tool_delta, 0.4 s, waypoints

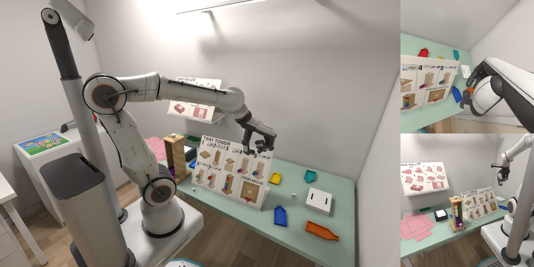R 226 449 719, 0 100 -7, 96 2 28, 3, tips 25 49 155, 26 84 157, 9 62 105, -14 57 94, -30 56 85. Base. Camera 1561, -2 42 91, 100 5 0

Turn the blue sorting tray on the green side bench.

R415558606496506446501t500500500i500500500m500500500r500500500l500499499 B500500500
